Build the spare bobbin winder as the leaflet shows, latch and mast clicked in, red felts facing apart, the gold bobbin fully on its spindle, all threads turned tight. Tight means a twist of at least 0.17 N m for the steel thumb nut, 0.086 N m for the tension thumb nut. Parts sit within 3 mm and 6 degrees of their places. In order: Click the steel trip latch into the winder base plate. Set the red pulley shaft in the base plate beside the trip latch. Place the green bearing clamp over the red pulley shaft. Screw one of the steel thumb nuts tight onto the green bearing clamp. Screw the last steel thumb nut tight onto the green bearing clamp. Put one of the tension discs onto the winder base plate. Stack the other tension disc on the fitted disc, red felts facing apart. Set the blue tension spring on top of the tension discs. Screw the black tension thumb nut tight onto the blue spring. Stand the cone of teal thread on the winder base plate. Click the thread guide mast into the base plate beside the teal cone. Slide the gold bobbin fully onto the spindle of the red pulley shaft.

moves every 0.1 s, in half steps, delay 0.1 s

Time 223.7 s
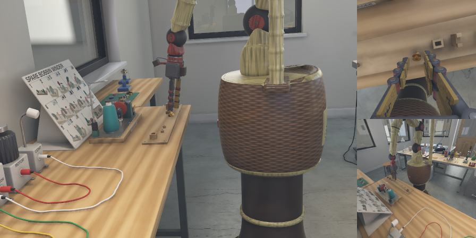C516 R486605664486599504527500596030e539444641

R502508499
R502508501
R502508501
R502508501
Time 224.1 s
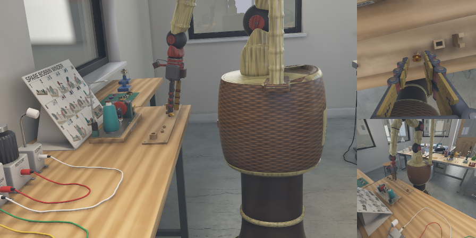C516 R486607664486599504526500596030e538445642

R502508501
R499508502
R499508502
R500506500
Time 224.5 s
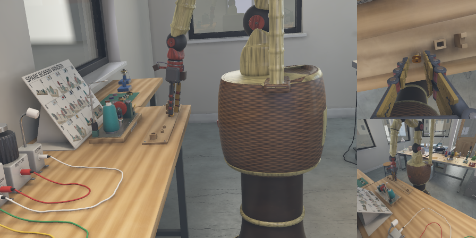C516 R486610664486599504526500596030e536447643

R502502501
R502502501
hold
R502500501
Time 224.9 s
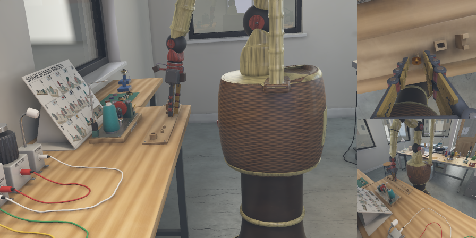C516 R485611664486599504527500596030e535448643

hold
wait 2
R502498499500500500482
hold
hold
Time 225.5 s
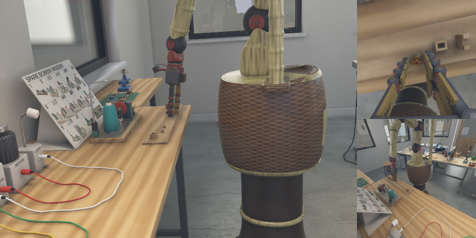C516 R485611664486599504526500596030e535448643

hold
hold
hold
hold
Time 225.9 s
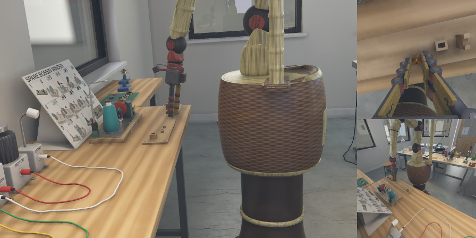C516 R485611664486599504526500596020e534448643

hold
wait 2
R506482500498496501500
R508466500497490503500
R501460504495478509500
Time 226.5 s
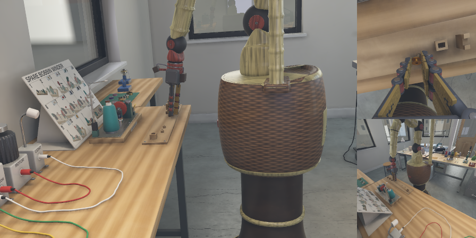C516 R485610663486599503525501597019e536448643

R489464507492468512500
R475470515487460515500
R462476522486454519500
R450482527487452521500
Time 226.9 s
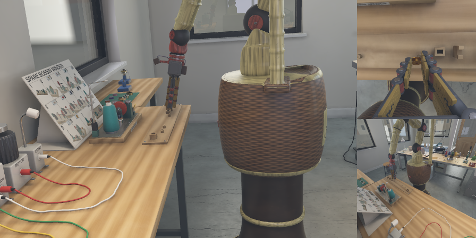C516 R483603665478597493503508600019e548449641

R445486530487452521500
R443492531487452521500e460536551
R440494534487452521500
R438496534487454521500
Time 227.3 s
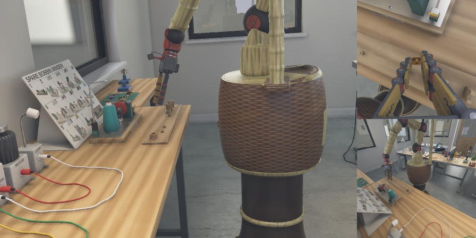C516 R471600671470592474465515593019e545457648

R438496534487454521500
R438498532487452521500
R436498531487452521500
R437498529487454521500
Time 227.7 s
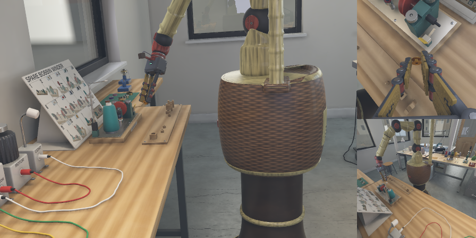C516 R457600679470583453432516572019e533468662

R440498526488454519500
R446498519488454519500
R451498510487456521500
R461496499488460519500
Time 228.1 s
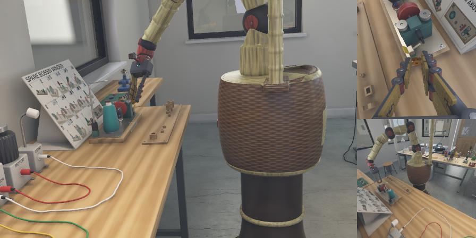C516 R443600685479574436410510541019e518483675

R472496488491466516500
R483496478495476511500
R493496473496488505500
R500496479
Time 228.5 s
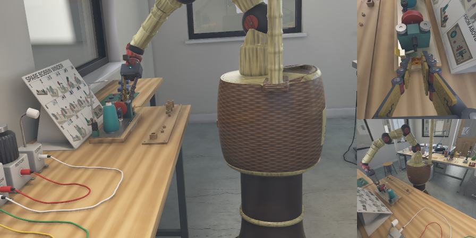C516 R436600684489567427401501516019e510492679

R500496492499498502500
hold
hold
hold
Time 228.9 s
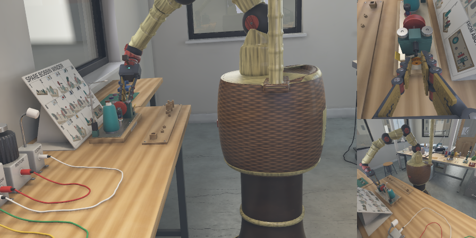C516 R436600681490566426401500513019e509493679

hold
hold
R502496494
hold
hold
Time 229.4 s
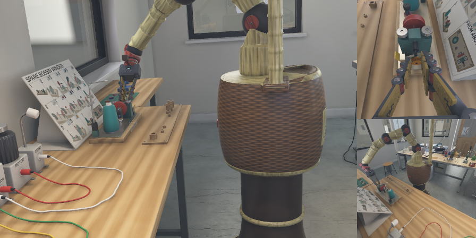C516 R436600681490566426401500514019e509493679

hold
R501496496
R500498492
R501500490
R502500492
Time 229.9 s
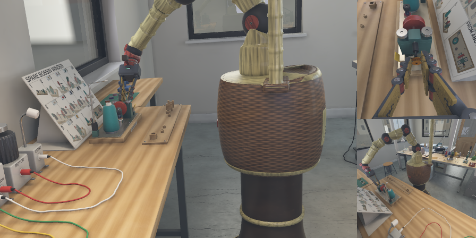C516 R436600680490566426401500514019e509492678

R502496494
R502496494
hold
R502498494
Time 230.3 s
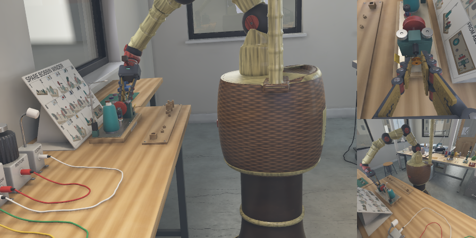C516 R435600679490566426401500514019e509492678

hold
R502496494
hold
R502496494
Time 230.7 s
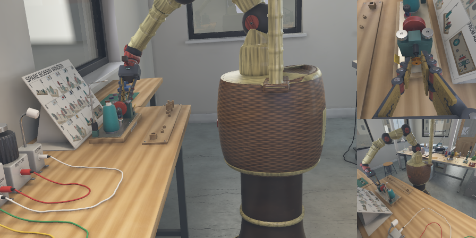C516 R435600679490566426401500514019e509492677

hold
R502498494
R502498494
R500496492
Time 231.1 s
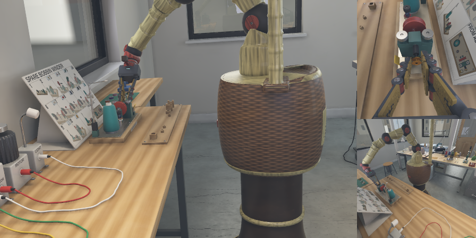C516 R435600678490566426401500514019e509492677

R501496490
R500498487
R500498487
R502496488
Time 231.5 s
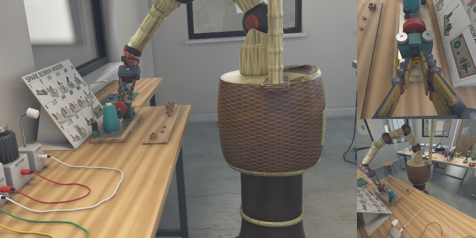C516 R435600677490566426401500514019e509491676

R502496488
R499498489
R502496499
R502496499
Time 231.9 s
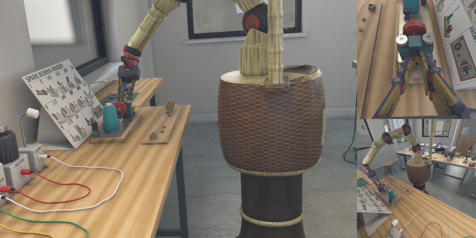C516 R435600675490566426401500514019e509491675

hold
hold
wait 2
R501498498502500501510
hold
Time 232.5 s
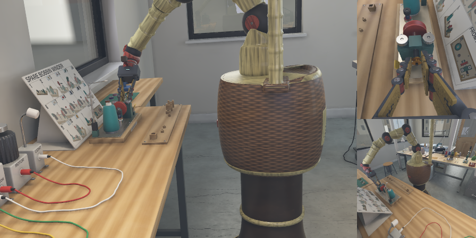C516 R435600675490566426401500514019e509491676

hold
hold
hold
hold
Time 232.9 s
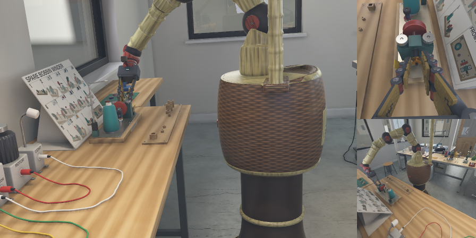C516 R435600675490567426401500514025e509491675

hold
hold
R504496516500502500500
R507494531500506500500
R518488530500516500500
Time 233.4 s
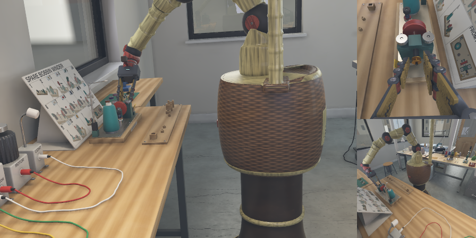C516 R435600677489567426401500514029e509491676

R528480519500528500500
R537470509500532500500
R543466502501534498500
R544466499501534498500
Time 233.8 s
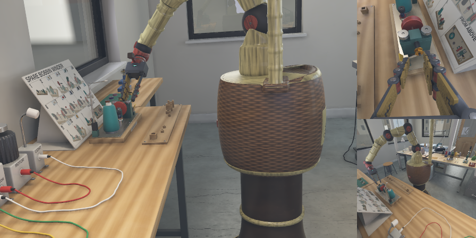C516 R440597682476566429405500532029e517484677

R546466499500534500500
R547466497500534500500
R545466497501534498500
R545466497501534498500
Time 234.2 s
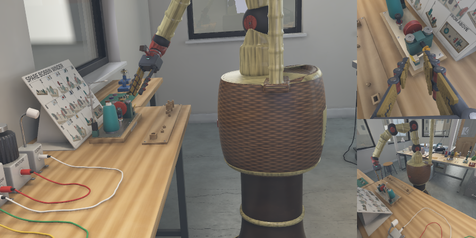C516 R450590682458566438417500556029e532472670

R541468496500532500500e557464456
R535476496500528500500e547476460
R526482495501524498500
R513492498501516498500
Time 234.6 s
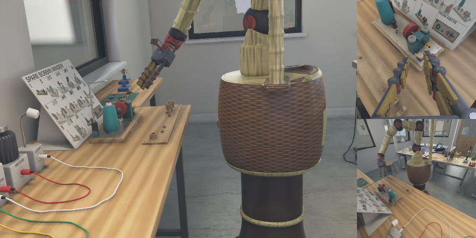C516 R459584682444567451434500575029e545463660

R502498499500510500500
R500500500
hold
R502496499500500500500
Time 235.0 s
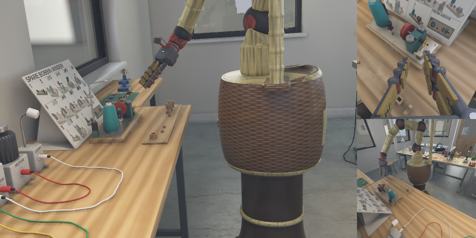C516 R461583682440567456441500581029e548461657

hold
hold
hold
hold
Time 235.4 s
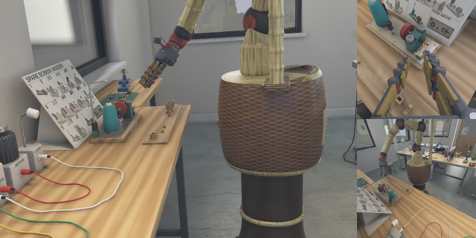C516 R461583682440567456441500581029e548461656

hold
hold
hold
hold
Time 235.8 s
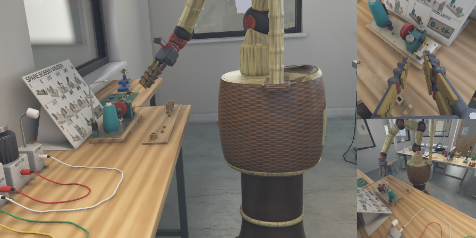C516 R461583682440567456441500581029e548461657

hold
hold
hold
hold
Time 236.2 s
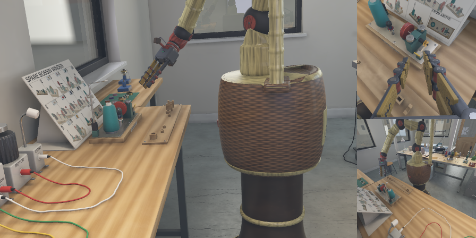C516 R461583682440567456441500581029e548461657

done
